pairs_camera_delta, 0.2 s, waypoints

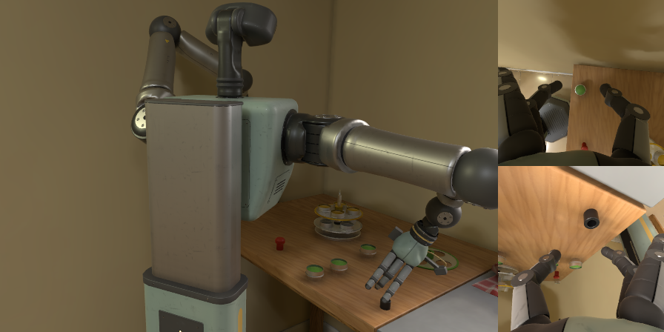R 348 288 1061, -46 77 44, -49 19 -85, 64, tips 0 -42 145, 23 102 130, 0 40 147, -23 102 129. L -111 -60 1547, -30 75 58, 81 -12 57, 59, tips 0 40 145, 23 -101 131, 0 -38 147, -23 -102 129. Base. Camera 582, 1 -98 -22

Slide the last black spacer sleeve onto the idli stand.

R: position x=+3 y=+13 z=-18 rotation rx=-0.6 ry=-0.1 rz=-0.7 grip=+2 thumb thumb_x=+0 thumb_y=-1 thumb_z=+0 index index_x=+0 index_y=+0 index_z=+0 middle middle_x=+0 middle_y=+0 middle_z=+0 ring ring_x=+0 ring_y=-1 ring_z=+1 | L: position x=-1 y=+0 z=+1 rotation rx=-0.2 ry=-0.1 rz=-0.1 grip=+1 thumb thumb_x=+0 thumb_y=+0 thumb_z=+1 index index_x=+0 index_y=-3 index_z=-3 middle middle_x=+0 middle_y=+0 middle_z=+0 ring ring_x=+0 ring_y=+0 ring_z=+0 | base forward=+1 left=+0 turn_left=+0.0
